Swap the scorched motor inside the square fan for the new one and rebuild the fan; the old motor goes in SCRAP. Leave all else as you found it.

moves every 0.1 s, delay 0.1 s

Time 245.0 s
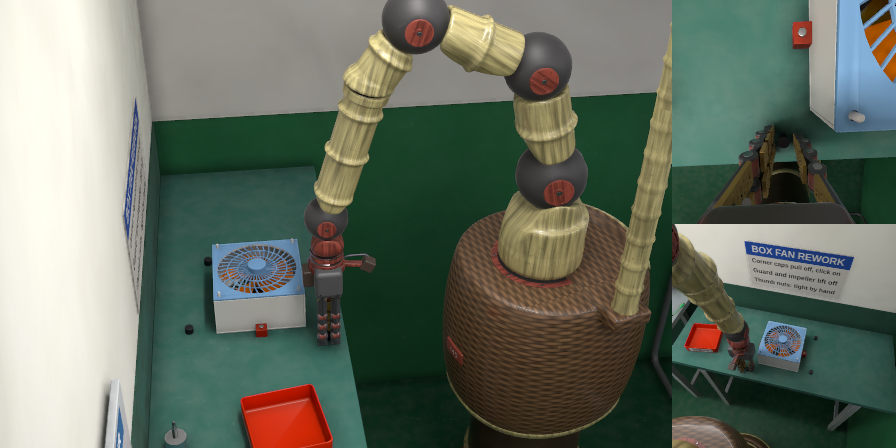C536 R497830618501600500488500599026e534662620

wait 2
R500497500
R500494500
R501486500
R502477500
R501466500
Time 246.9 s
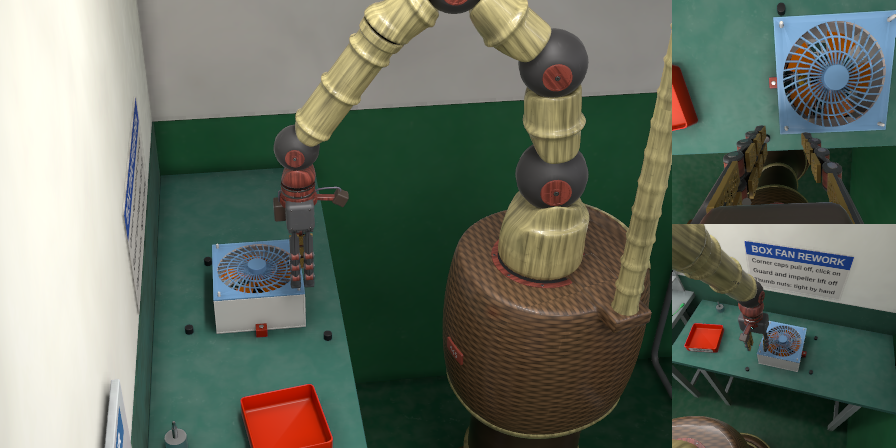C536 R478798632501600500488501599050e544650628

R460498533
R468502526
R477507518
R487508510
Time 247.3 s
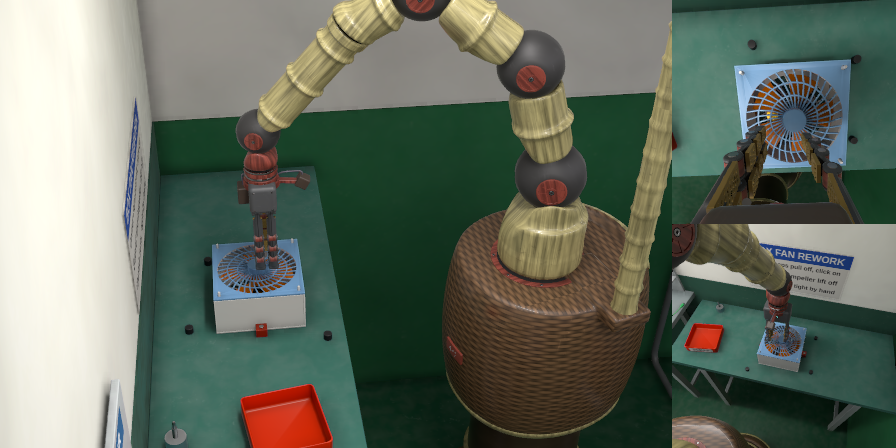C536 R463800645502600499488501599050e534656634

R495506504
R499502501
hold
hold
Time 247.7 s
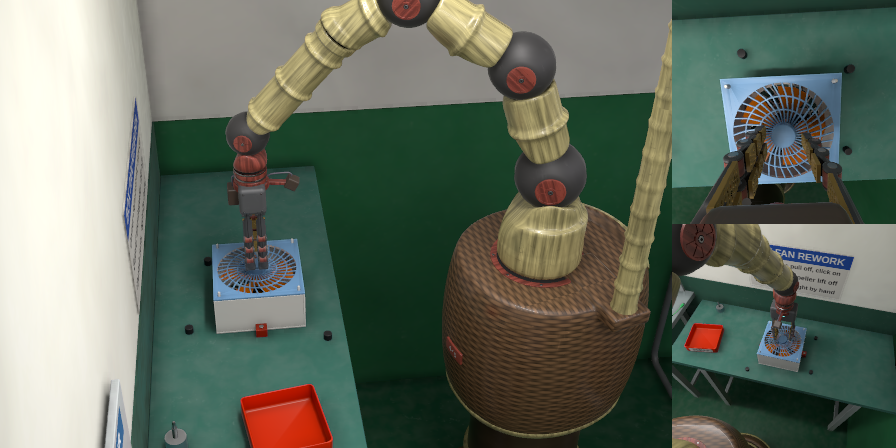C536 R460802647501600500488500599050e533657635

R501500499
R501502499
R501507499
R501509500500500500481
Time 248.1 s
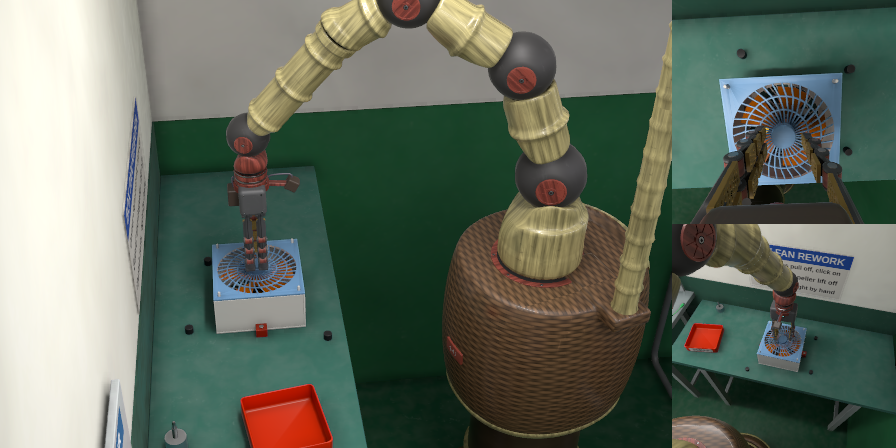C536 R460803647501600500488500599050e532658635

R502508500
R501504500
hold
hold
